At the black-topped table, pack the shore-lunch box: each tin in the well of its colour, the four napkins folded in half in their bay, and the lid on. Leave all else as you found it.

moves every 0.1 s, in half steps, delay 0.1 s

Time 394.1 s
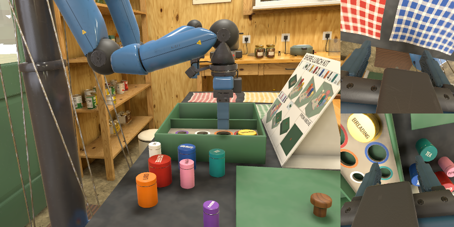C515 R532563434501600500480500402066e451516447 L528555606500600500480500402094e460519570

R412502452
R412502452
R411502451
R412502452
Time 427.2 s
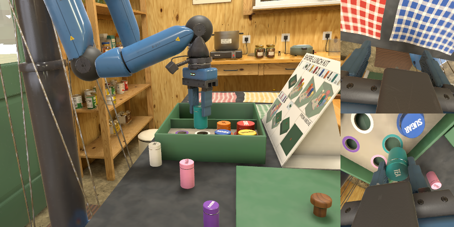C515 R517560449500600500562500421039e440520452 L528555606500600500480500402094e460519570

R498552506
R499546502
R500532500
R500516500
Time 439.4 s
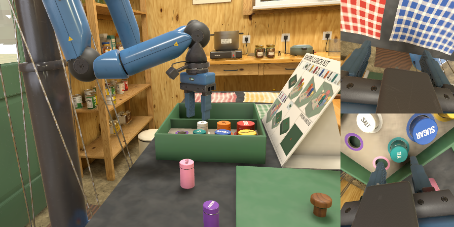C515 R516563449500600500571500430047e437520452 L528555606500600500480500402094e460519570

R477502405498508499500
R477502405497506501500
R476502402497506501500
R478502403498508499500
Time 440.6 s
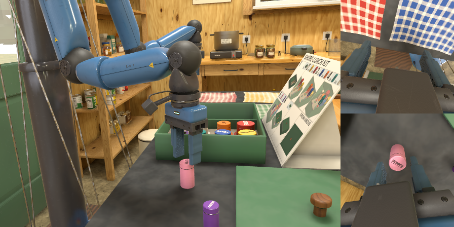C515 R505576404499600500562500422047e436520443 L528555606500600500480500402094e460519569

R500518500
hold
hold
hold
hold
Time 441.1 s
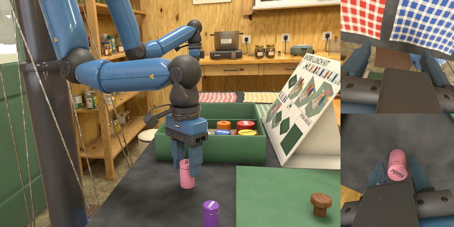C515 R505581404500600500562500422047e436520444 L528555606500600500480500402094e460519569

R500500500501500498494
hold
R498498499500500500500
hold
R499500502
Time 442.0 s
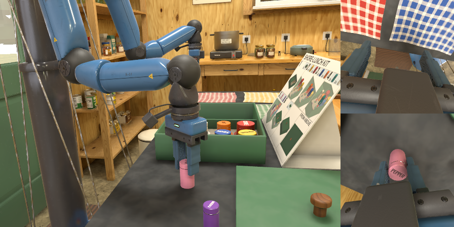C515 R505581404500600500562500422035e435520444 L528555606500600500480500402094e460519569

hold
hold
R500500500500500500494
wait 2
R500478500
R500454500
R500430500
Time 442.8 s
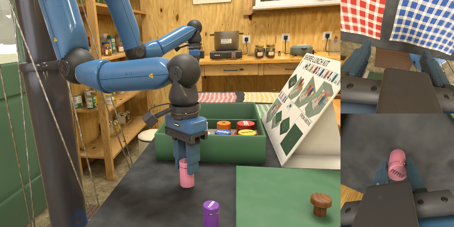C515 R505579404500600500562500422033e435520444 L528555606500600500480500402094e460519570

R500416500
R499422504
R499442510
R499464525
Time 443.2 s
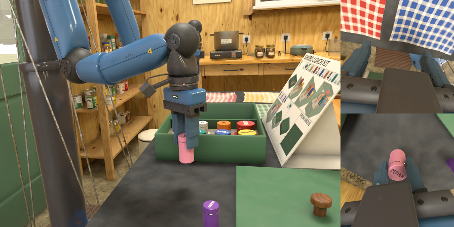C515 R505563404501600500562499422033e436520443 L528555606500600500480500402094e460519569

R496480541
R493492563
R493500584
R491502596
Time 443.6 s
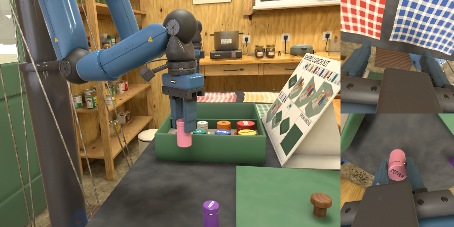C515 R504558411500600500562499422033e434521446 L528555606500600500480500402094e460519569

R490502598
R491502596
R492502594
R491502589
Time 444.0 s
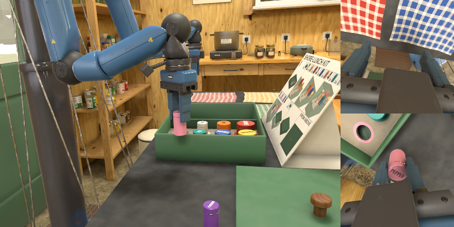C515 R502558435500600499562499422033e427522451 L528555606500600500480500402094e460519570

R491502583
R493512561
R498522539
R500540521
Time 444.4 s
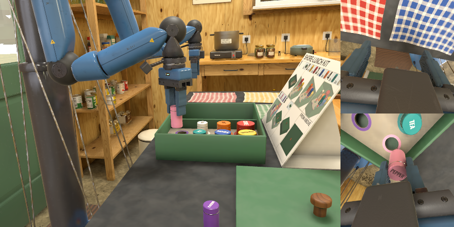C515 R500559452500600499562499422033e423522453 L528555606500600500480500402094e460519569

R500554506
R499548502
R500534500
R500518500
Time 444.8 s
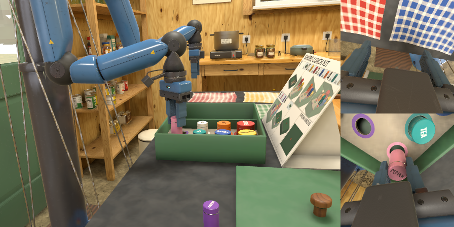C515 R500568455500600500562500422033e421522453 L528555606500600500480500402094e460519569

hold
hold
hold
R500502500
R500504500
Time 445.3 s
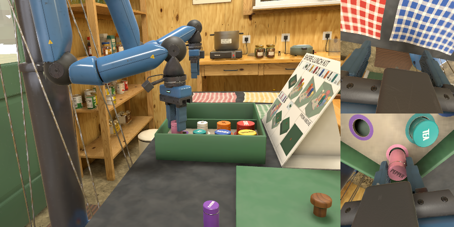C515 R500572455500600500562500422033e421522453 L528555606500600500480500402094e460519570

R500506500
R500510500
R497514501
R497518501
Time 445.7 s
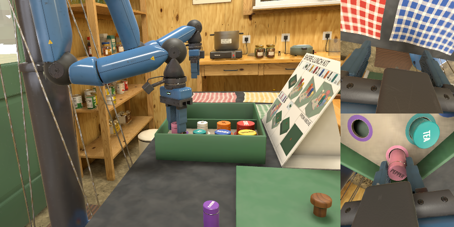C515 R500574455500600500562500422033e421522453 L528555606500600500480500402094e460519569

R500520500
R500520500
R500516500
hold
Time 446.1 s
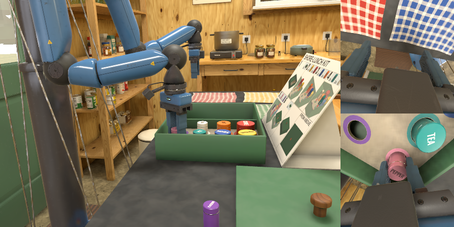C515 R500578455500600500562500422033e420522453 L528555606500600500480500402094e460519570

R500502500
hold
hold
R500498500500500500512
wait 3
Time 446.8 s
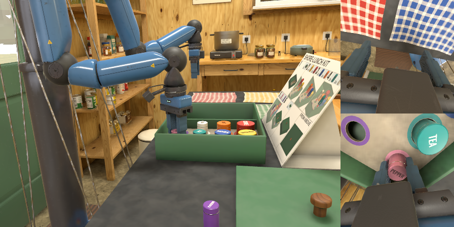C515 R500579455500600500562500422033e420522453 L528555606500600500480500402094e460519569

hold
hold
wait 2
R500480500
R499458497
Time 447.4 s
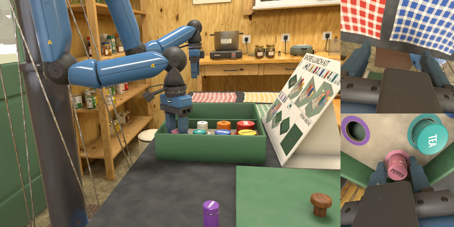C515 R500579455500600500562500422045e420522453 L528555606500600500480500402094e460519569

R499442496
R500438494
R503450484
R505468470
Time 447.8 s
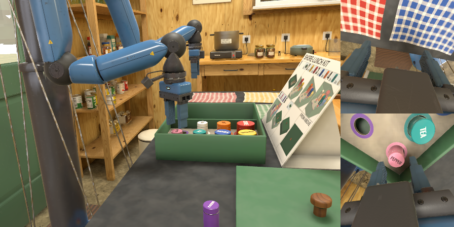C515 R500567454501600500562500422045e421522453 L528555606500600500480500402094e460519569

R508484448
R510494430
R510500415
R512500409
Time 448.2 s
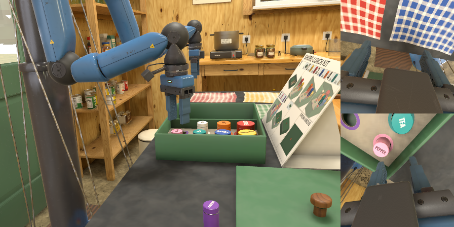C515 R502563443500600500562500422045e424522452 L528555606500600500480500402094e460519570

R512500407
R513500406
R513502406
R513502406
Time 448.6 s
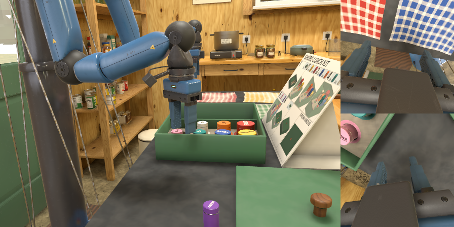C515 R505563423500600501562500422045e431521449 L528555606500600500480500402094e460519570

R513500406
R513500406
R512500407
R512500407
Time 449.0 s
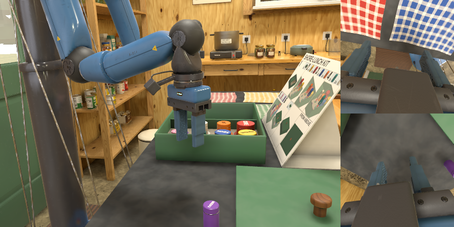C515 R507563402500600500562500422045e439519441 L528555606500600500480500402094e460519570

R515500406
R512500407
R512500407
R512500409
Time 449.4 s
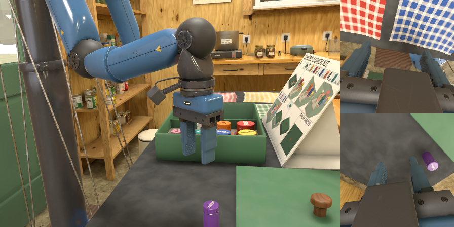C515 R510564381500600500562500422045e448514430 L528555606500600500480500402094e460519570

R510504421
R510510436
R507520456
R504534474
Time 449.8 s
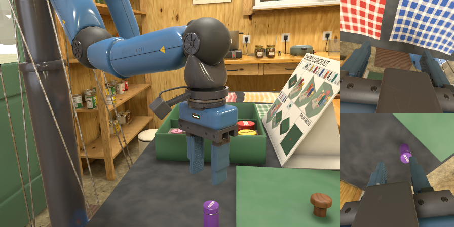C515 R513565363500600500562500422045e455507419 L528555606500600500480500402094e460519569

R502552488
R499564496
R498554499
R500538500
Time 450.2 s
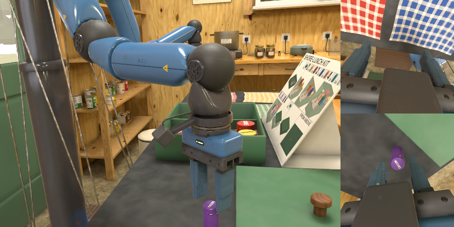C515 R513576360500600500562500422045e457504415 L528555606500600500480500402094e460519570

R500518500
hold
hold
R499498502500500500494
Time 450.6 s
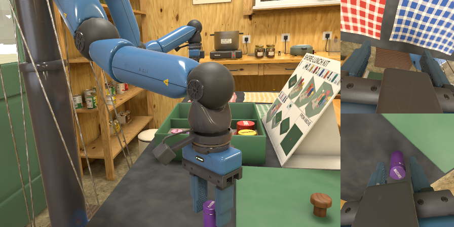C515 R513581359500600500562500422045e458504414 L528555606500600500480500402094e460519569

hold
R500500500
hold
hold
R500500500500500500494
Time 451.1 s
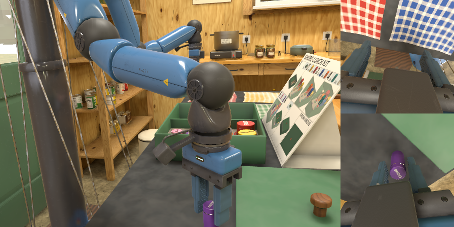C515 R513581360500600500562500422039e458504414 L528555606500600500480500402094e460519570

hold
R500498500500500500494
hold
R500500500500500500494
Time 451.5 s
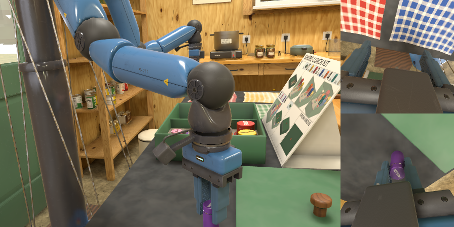C515 R513581360500600500562500422028e458504414 L528555606500600500480500402094e460519569

hold
R500498500500500500494
hold
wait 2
R500480500
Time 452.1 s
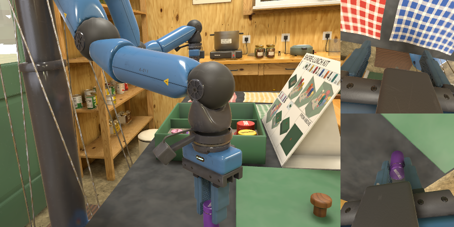C515 R513581360500600500562500422027e458504414 L528555606500600500480500402094e460519569

R500454500
R498428499
R497416501
R498424506
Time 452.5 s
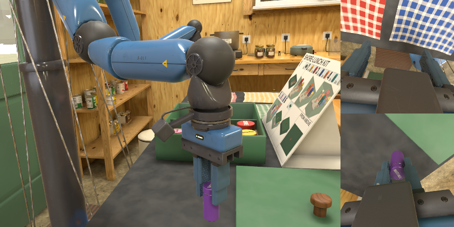C515 R513569359500600500562500422027e457505416 L528555606500600500480500402094e460519569

R500442513
R498464527
R497482543
R496492566
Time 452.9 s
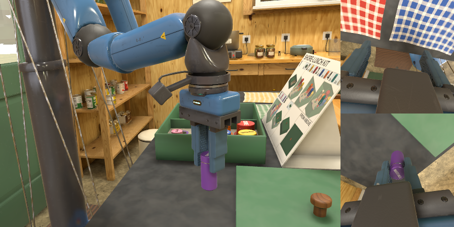C515 R513558364500600500562500422027e455507418 L528555606500600500480500402094e460519570

R494498586
R490500598
R492500598
R493502596
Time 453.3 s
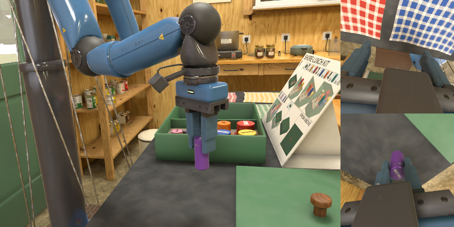C515 R511558383500600499562499422027e450513429 L528555606500600500480500402094e460519569

R493502596
R493502596
R493500596
R493500596
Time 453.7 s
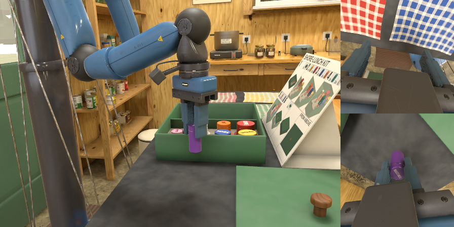C515 R510558402500600499562500422027e442518440 L528555606500600500480500402094e460519570

R493500596
R491500596
R493502596
R493502594
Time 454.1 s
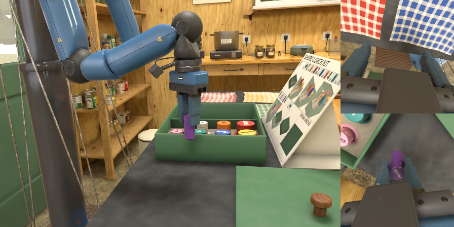C515 R508558426500600499562500422027e435520448 L528555606500600500480500402094e460519569

R493500594
R493500596
R493500596
R493500596
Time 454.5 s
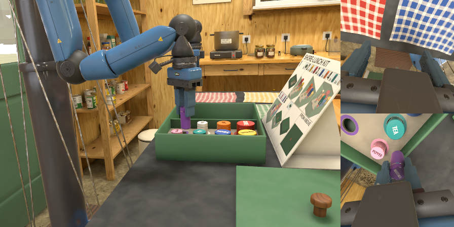C515 R507558447500600499562499422027e430521452 L528555606500600500480500402094e460519569

R495500597
R494502592
R494504586
R497510564
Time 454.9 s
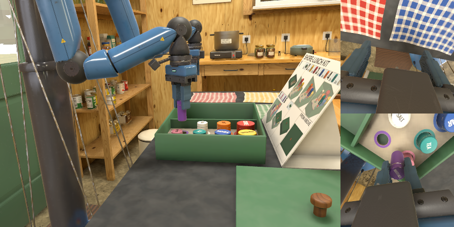C515 R505559468500600499562500422027e429522454 L528555606500600500480500402094e460519569

R498520539
R500540519
R500554506
R499548502
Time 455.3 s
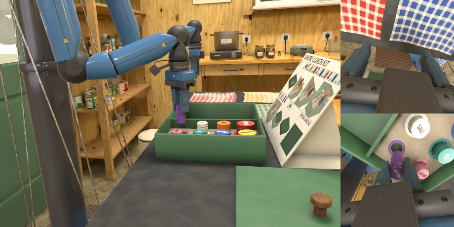C515 R504565476500600500562500422027e429521456 L528555606500600500480500402094e460519569

R500534500
R500518500
hold
hold
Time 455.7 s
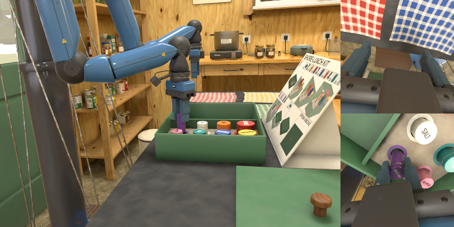C515 R504572476500600500562500422027e428522455 L528555606500600500480500402094e460519569

hold
R502500501
hold
R501502503
R501506503
R500510500
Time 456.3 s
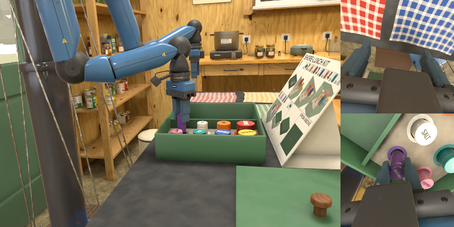C515 R505572477500600500562500422027e428522455 L528555606500600500480500402094e460519569

R498514499
R498520499
R500522500
R500520500
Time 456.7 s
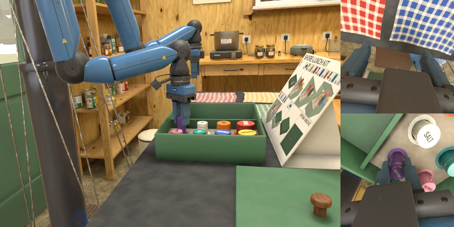C515 R505576477500600500562500422027e428522455 L528555606500600500480500402094e460519570

R500514500
R500508500
hold
hold
